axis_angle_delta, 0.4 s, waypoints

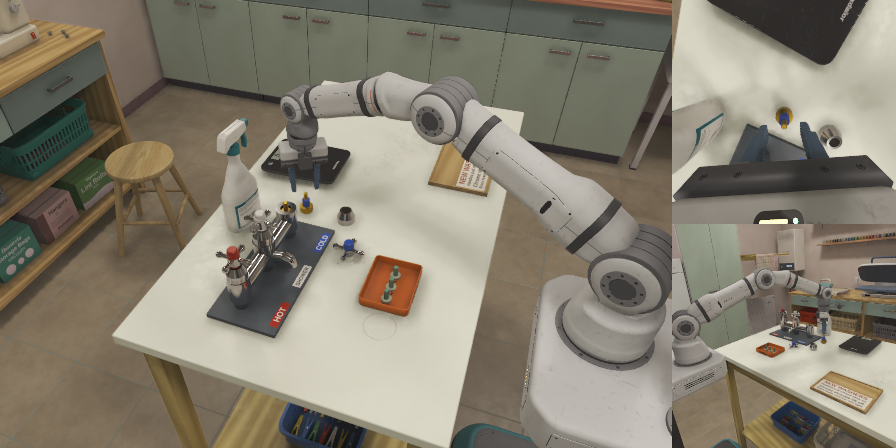R 749 -240 86, 1 0 -100, -85 -53 -1, 45. Base. Camera 279 728 900, 28 -70 -66, -93 -36 -1

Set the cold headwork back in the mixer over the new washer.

position: -0.1 0.1 -6.3; rotation: 0.40 0.91 -0.12 0.1
base: 0.0 0.0 0.0
